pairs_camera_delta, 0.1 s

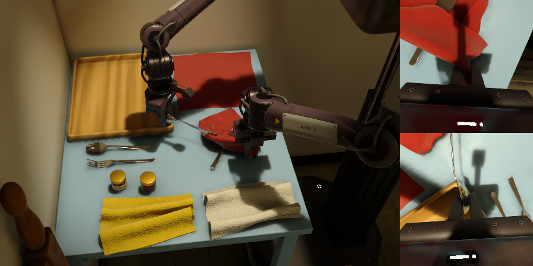R -106 -40 1324, 0 65 76, -37 70 -61, 12. L 148 55 1280, 0 66 75, 99 -9 8, 12. Base. Camera 1039, 0 -66 -75

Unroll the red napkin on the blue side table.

R: position x=-1 y=+0 z=+0 rotation rx=+0.0 ry=-0.1 rz=+0.2 grip=-3 | L: position x=+11 y=-8 z=+3 rotation rx=+0.0 ry=+0.1 rz=+0.0 grip=-3 | base forward=+0 left=+0 turn_left=+0.0
